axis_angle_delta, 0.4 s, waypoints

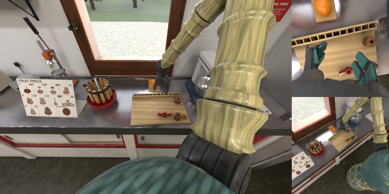R 549 -576 163, 6 -15 -99, -92 -40 0, 84. Base. Head -40 45. Camera 112 -53 752, 54 -45 -71, -64 -77 0

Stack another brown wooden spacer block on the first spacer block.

position: -9.6 -11.9 -5.2; rotation: 0.77 0.32 -0.55 9.7
base: 0.0 0.0 0.0
head: 0.1 0.0
